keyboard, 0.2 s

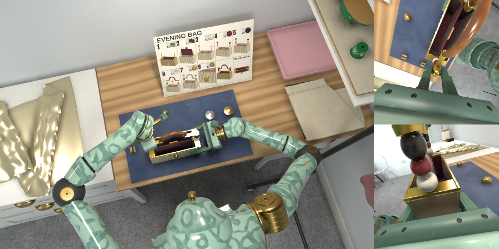R 16 1312 355, -92 32 -22, -23 0 97, 80. L -144 1174 317, 1 100 -1, 43 -1 -90, 25. Base. Camera 1386, 0 95 31, 100 0 0

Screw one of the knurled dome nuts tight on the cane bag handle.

R> x9 L> a1 i1 e24 x10
